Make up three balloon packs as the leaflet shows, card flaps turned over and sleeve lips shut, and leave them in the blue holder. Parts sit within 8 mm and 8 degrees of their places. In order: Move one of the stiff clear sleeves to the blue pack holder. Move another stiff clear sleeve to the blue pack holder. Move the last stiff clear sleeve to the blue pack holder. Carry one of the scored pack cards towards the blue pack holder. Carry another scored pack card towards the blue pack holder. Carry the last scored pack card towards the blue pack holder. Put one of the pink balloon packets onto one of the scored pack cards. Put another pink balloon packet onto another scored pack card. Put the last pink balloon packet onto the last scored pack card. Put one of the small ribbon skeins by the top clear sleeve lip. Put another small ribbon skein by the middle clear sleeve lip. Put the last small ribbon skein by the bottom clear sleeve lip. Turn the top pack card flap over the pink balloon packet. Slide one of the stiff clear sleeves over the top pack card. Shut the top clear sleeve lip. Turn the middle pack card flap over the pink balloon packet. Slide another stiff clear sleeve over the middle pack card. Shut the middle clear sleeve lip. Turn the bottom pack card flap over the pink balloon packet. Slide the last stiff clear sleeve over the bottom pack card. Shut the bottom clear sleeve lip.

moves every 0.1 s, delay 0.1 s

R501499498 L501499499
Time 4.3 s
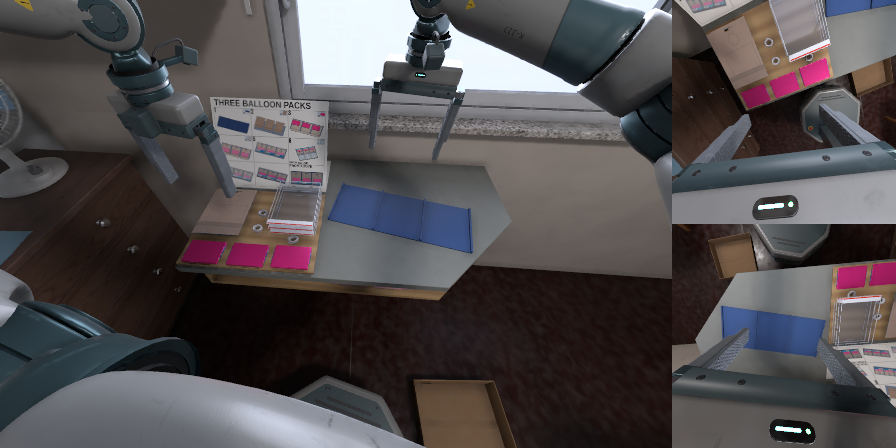C550 R537577373500600500405500530128e598527316 L432580346500600500595500470128e365491298 E518550

R500502498 L501501499
R500508499e498510501 L501508499e501509502
R500517499e498519501 L500517498e501518502
R501526499e499527501 L500526498e501526503
R501531499e500530501 L500530499e501528504
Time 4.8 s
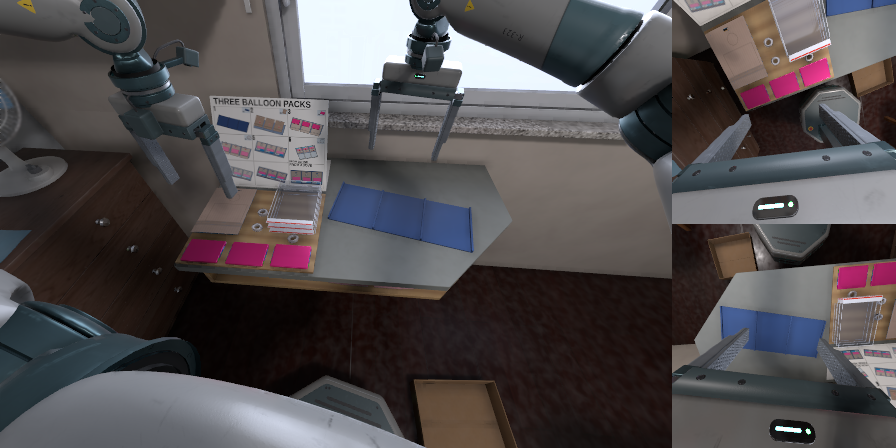C550 R537578373500600500405500530128e598527316 L432581346500600500595500470128e365491298 E518550

R501529498e500529501 L501528499e501527503
R501527498e499529501 L501527498e501527503
R501524498e498527501 L501525498e501526502
R501523499e498526501 L501523498e501526501
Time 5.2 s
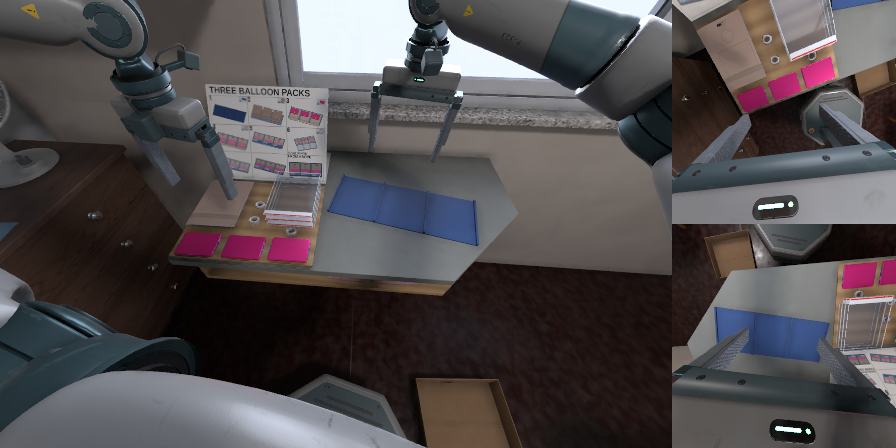C550 R537579372500600500405500530128e598528316 L432582346500600500595500470128e365492298 E518550

R500517499e497522500 L500517499e502523500
hold
hold
hold
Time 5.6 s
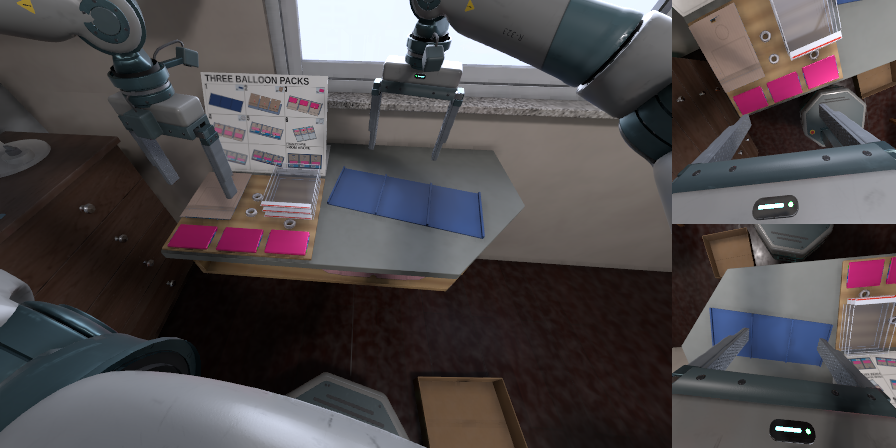C550 R537577373500600500405500530128e598527316 L432580346500600500595500470128e365491298 E518550

hold
hold
R501500499
B497504500
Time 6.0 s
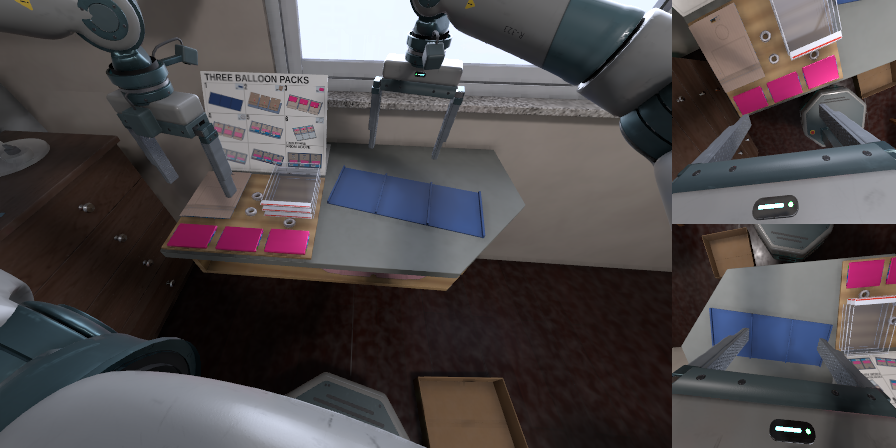C550 R537577373500600500405500530128e598527316 L432580346500600500595500470128e365491298 E518550

L501499498 B492513499
B486525497
B479536496
B474544495
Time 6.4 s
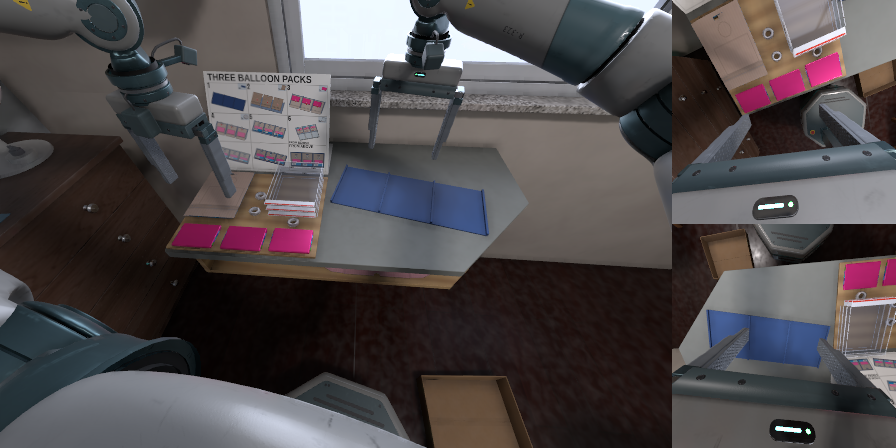C550 R536577372500600500405500530128e594527315 L431580345500600500595500470128e361491297 E518550

B470551495
B468555495
B467556494
B468555494
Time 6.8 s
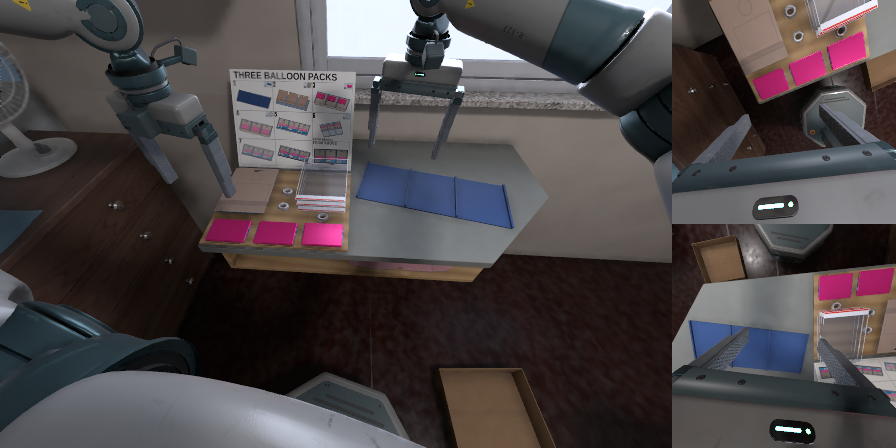C550 R537577373500600500405500530128e598527316 L432580345500600500595500470128e364491298 E518550

B469552495
B473547495
B477539496
B483529497
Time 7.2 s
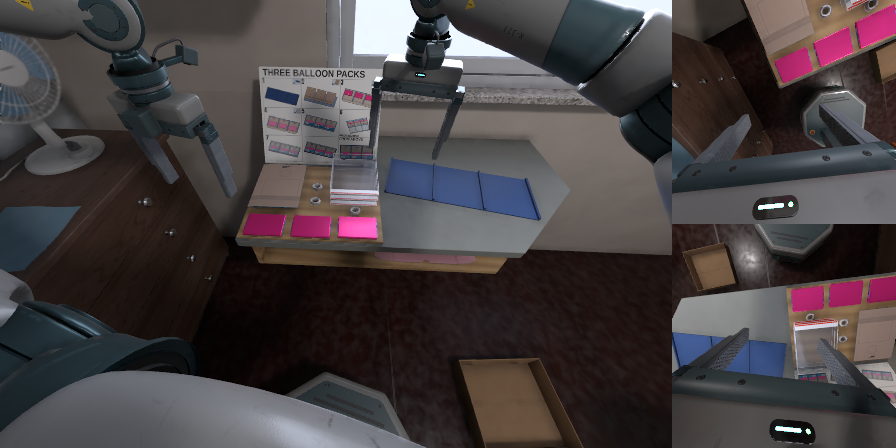C550 R537577373500600500405500530128e597527316 L432580346500600500595500470128e364491298 E518550

B489518498
hold
hold
hold
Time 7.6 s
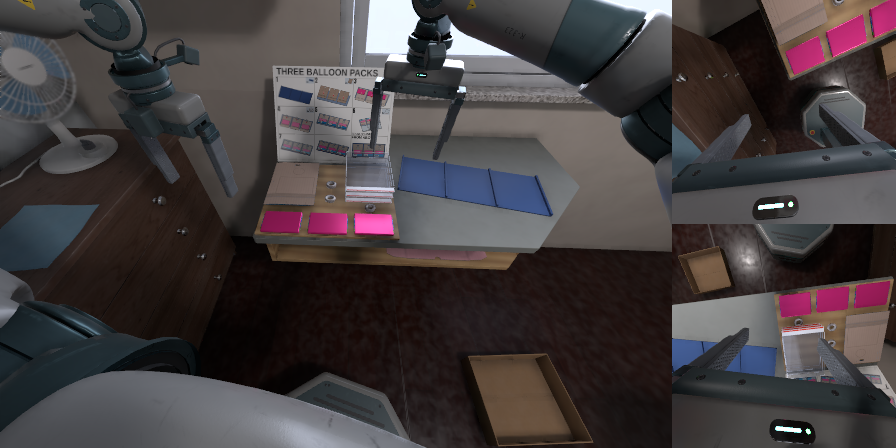C550 R538577373500600500405500530128e600527316 L433580346500600500595500470128e367491298 E518550

hold
hold
hold
hold
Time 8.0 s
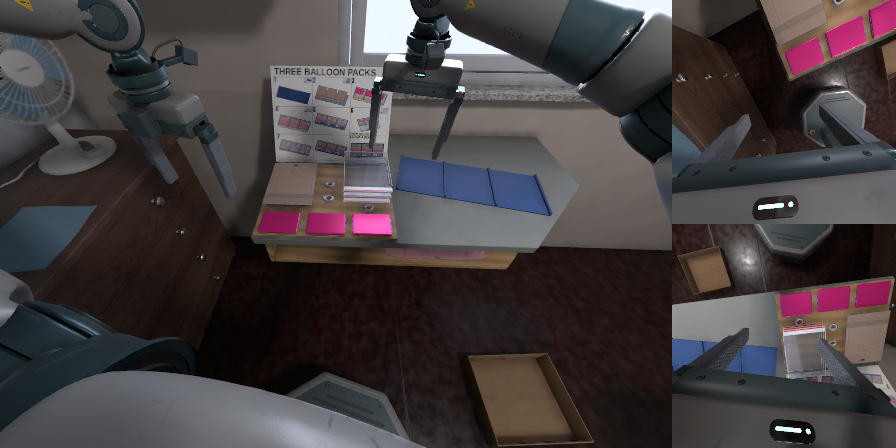C550 R537577373500600500405500530128e598527316 L432580346500600500595500470128e365491298 E518550

hold
hold
hold
L500499499
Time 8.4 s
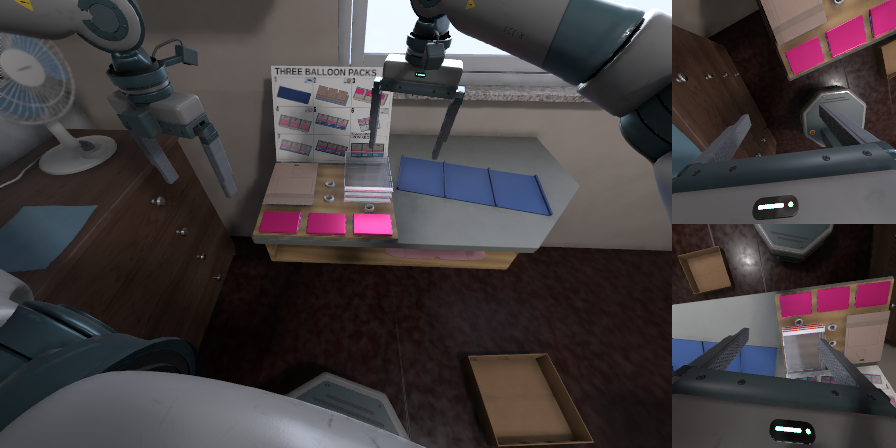C550 R537577373500600500405500530128e598527316 L432580346500600500595500470128e365491298 E518550

hold
hold
hold
L500499499
L498498499500499500500
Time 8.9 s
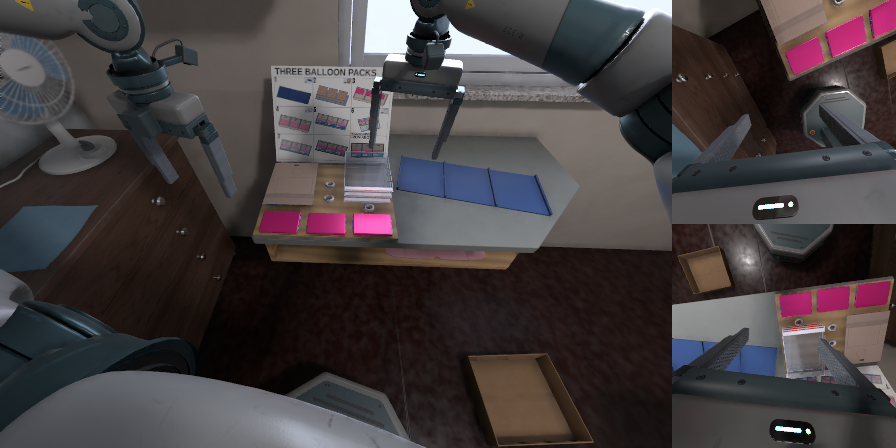C550 R537577373500600500405500530128e598527316 L432580346500600500595500470128e365491298 E518550

L496498500501498500500
L494498500501497499500
L491498501501497499500
L489498502501496499500
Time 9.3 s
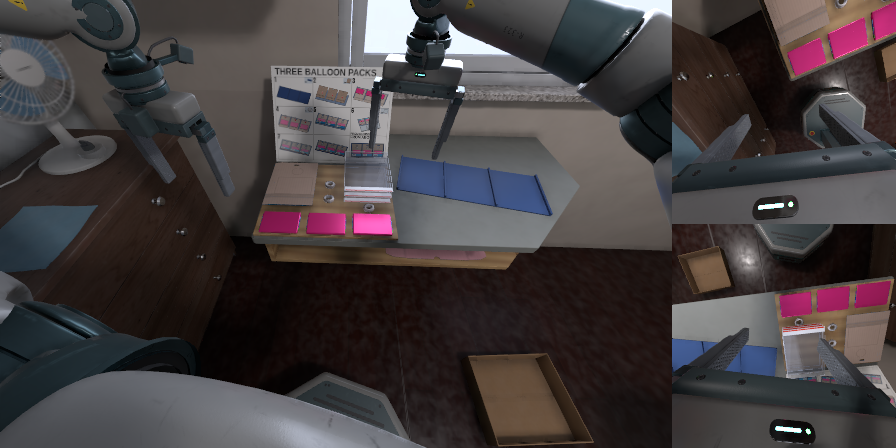C550 R537577373500600500405500530128e598527316 L430580346501600500596499472128e364492297 E518550

L486498503501495499500e491508492
L485498503501493498500e489510490
L483499503501493498500e487512489
L482500503501492497500e485516488
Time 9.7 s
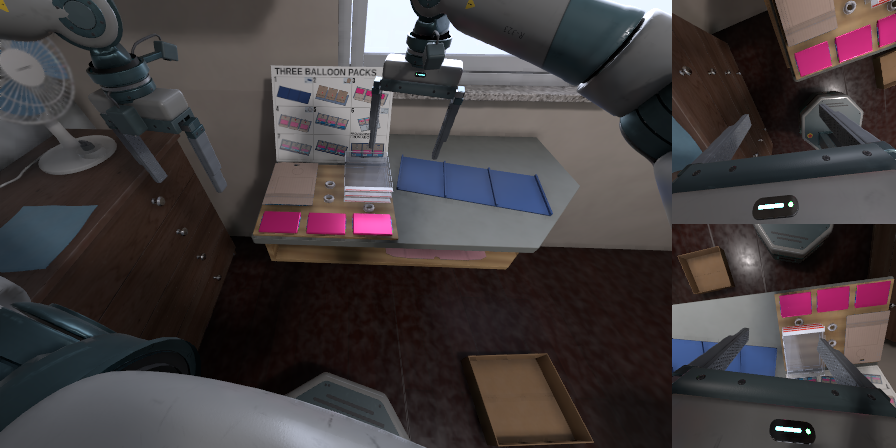C550 R537577373500600500405500530128e598527316 L426580347503600502598498478128e360495294 E518550

L480501503501492497500
L479502503501492497500
L479503503501491497500
L480505503501491496500
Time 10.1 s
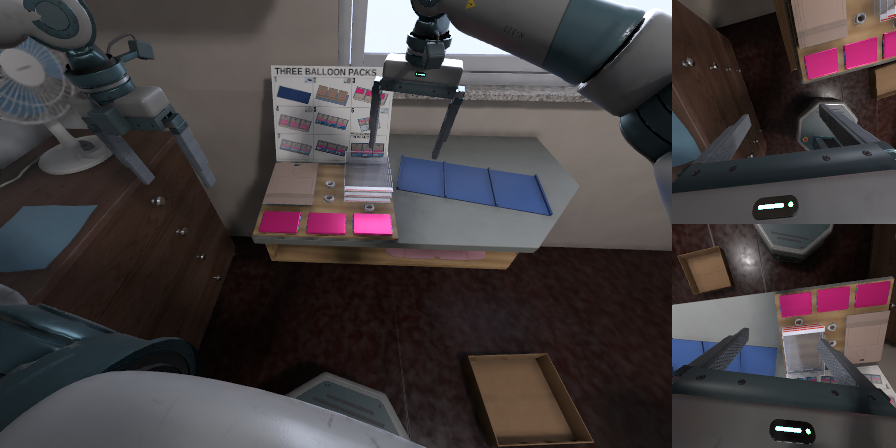C550 R537577373500600500405500530128e598527316 L418580349507600503599493489128e353504287 E518550

L481507502500491496500e484529491
L483509503500492496500e484532493
L484512503499492496500e486534496
L487513504499492495500e487537498
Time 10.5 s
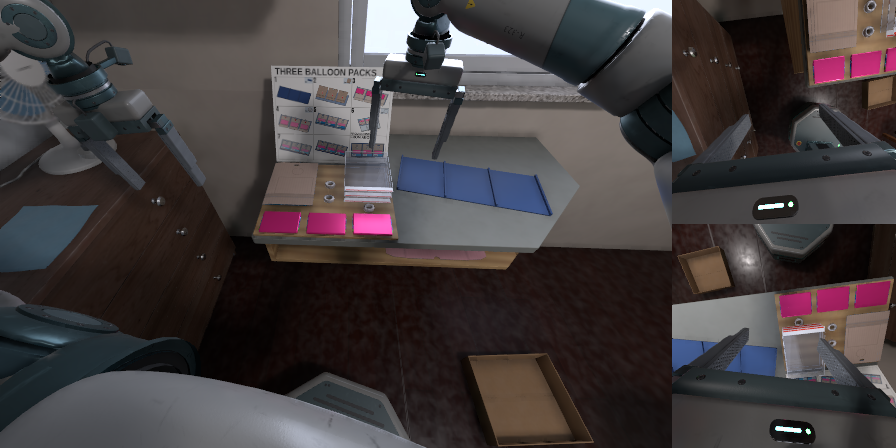C550 R537577373500600500405500530128e598527316 L413583350512599504599488497128e348512285 E518550

L489515505498493495500e489539502
L493516505498494495500e491540505
L496518505498495495500e493541507
L500518507498496496500e495543511
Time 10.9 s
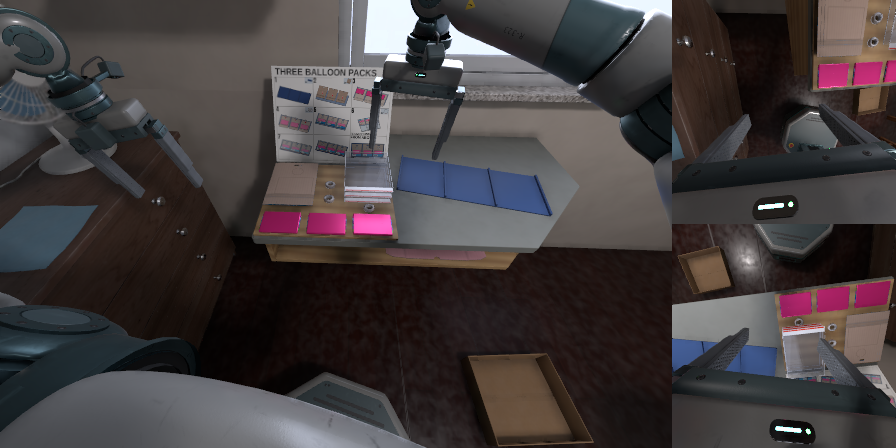C550 R537577373500600500405500530128e598527316 L409589353519598503598481507128e344527284 E518550

L503518508498496496500e498543515
L507518509497497496500e501543520
L511517511497498497500e503541523
L515516512497500497500e507539527
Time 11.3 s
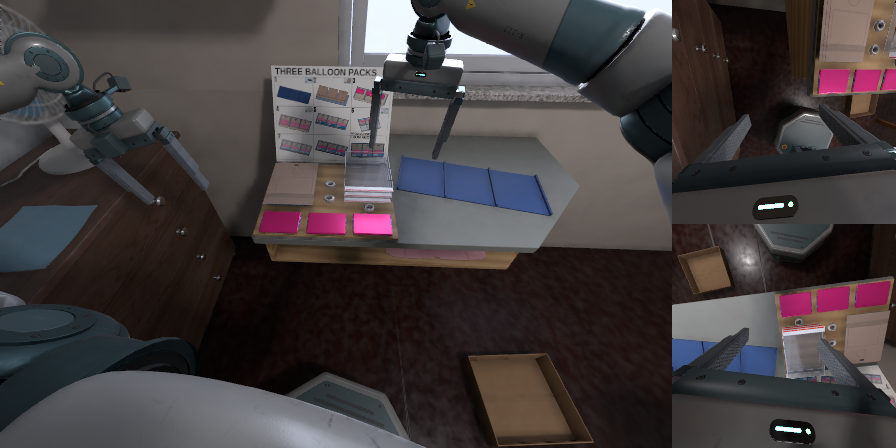C550 R537577373500600500405500530128e598527316 L410595356524597501597476511128e343540289 E518550

L517514513e509535529
Re497500501 L519513514498502499500e512531530
L521510514498502500500e513527532
L523508515498503501500e516523535
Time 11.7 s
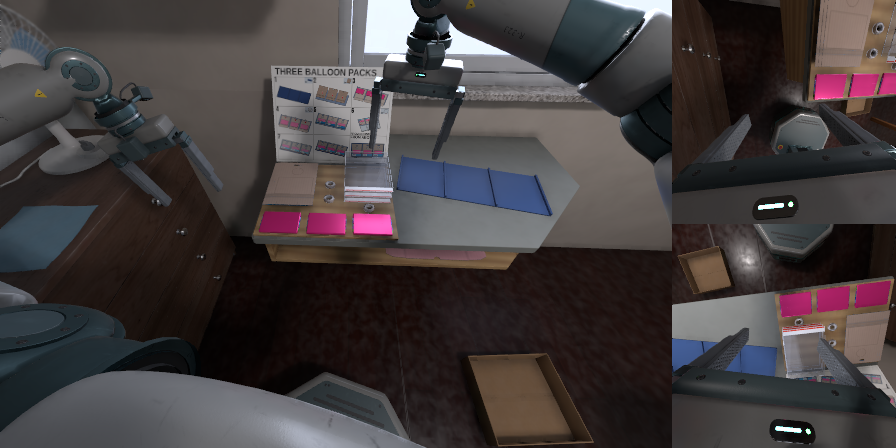C550 R537577373500600500405500530128e598527316 L415600360525597498596475511128e345548295 E518550

L526506517498503502500e519519538
L525504516499503503500e519513535
L524501516500504503500e521509535
L523498515500504504500e521504534
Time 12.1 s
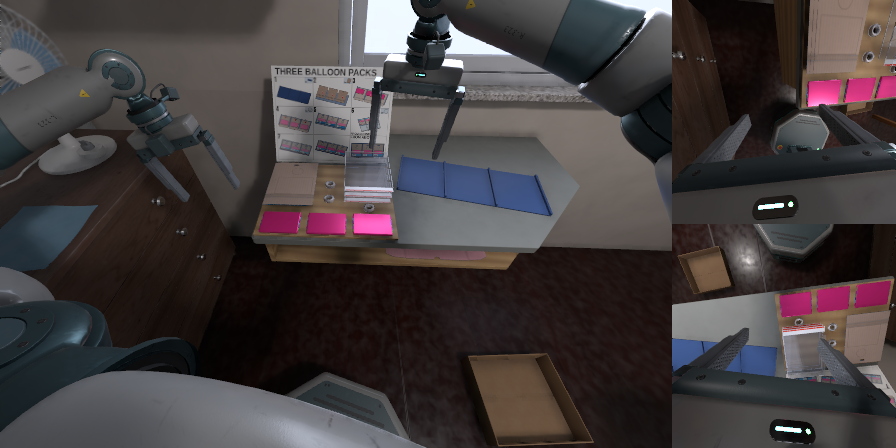C550 R537577373500600500405500530128e598527316 L423602366523597495597477508128e351555306 E518550

L522496515501504504500e522501533
L522494515501504505500e522497532
L521493515502504506500e522495530
L519491514502503506500e523494529
